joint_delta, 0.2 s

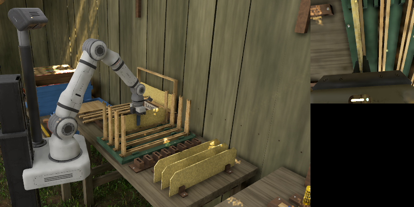R joints -22 24 115 0 41 6, 492 179 68, 0 0 -100, 28 -96 0, 2. Torso joints 401. Base. Camera 65 -1247 748, 33 88 -34, 94 -34 3

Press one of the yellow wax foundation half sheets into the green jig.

R499508503499489501498 T499 B500500500
